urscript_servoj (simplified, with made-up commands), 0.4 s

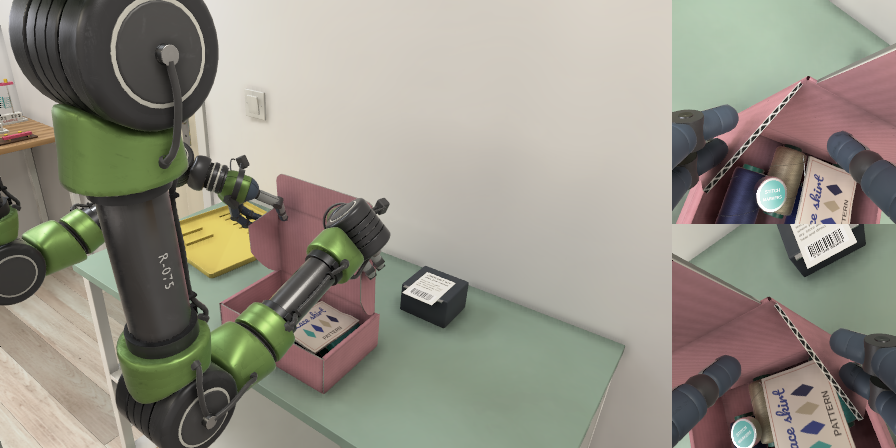R joints 0 -5 114 53 -62 92, 576 -117 1044, 62 17 -76, -21 -91 -37, 56, tips 0 -35 145, 12 35 147, -12 41 147. L joints 0 -6 115 52 -61 93, 571 127 1042, 63 -15 -77, 24 -90 37, 56, tips 0 35 145, 12 -35 146, -12 -41 147. Torso joints 745. Base. Camera -152 -630 1553, 70 55 -45, 63 -78 2
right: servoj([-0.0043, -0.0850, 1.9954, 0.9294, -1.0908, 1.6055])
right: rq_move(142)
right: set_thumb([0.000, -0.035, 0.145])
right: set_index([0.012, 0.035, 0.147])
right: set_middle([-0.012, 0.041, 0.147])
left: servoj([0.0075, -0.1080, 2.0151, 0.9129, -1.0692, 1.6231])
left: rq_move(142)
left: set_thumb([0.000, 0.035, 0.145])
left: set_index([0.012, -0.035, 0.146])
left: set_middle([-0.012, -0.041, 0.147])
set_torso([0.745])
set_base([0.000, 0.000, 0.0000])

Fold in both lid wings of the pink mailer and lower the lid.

right: servoj([-0.1209, -0.1265, 2.0183, 0.7381, -1.0776, 1.4120])
right: rq_move(216)
right: set_thumb([0.000, -0.013, 0.140])
right: set_index([0.012, 0.018, 0.144])
right: set_middle([-0.012, 0.022, 0.144])
left: servoj([-0.1145, -0.1469, 2.0344, 0.7169, -1.0513, 1.4342])
left: rq_move(217)
left: set_thumb([0.000, 0.013, 0.140])
left: set_index([0.012, -0.018, 0.143])
left: set_middle([-0.012, -0.021, 0.144])
set_base([0.000, 0.000, -0.0003])
